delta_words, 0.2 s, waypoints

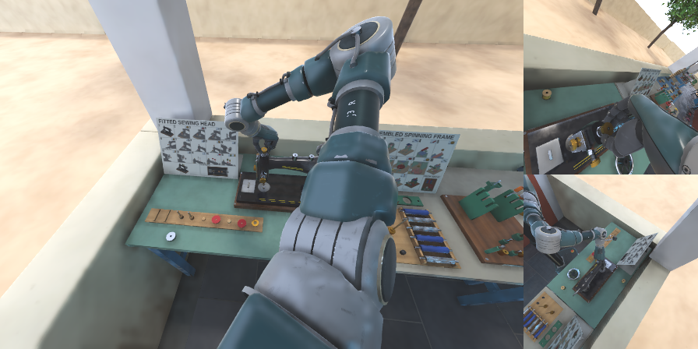R 9 492 536, 0 100 0, 84 0 55, 18, tips 15 29 124, 23 63 125, 6 61 125, -10 42 56, -22 41 51. Base. Head -57 50. Camera 795, 0 77 64, 100 0 0

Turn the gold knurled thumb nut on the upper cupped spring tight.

R left 2 away 2 cw 28 close 15t503521493i499492498m499492496r500500500l500500500 B500500500
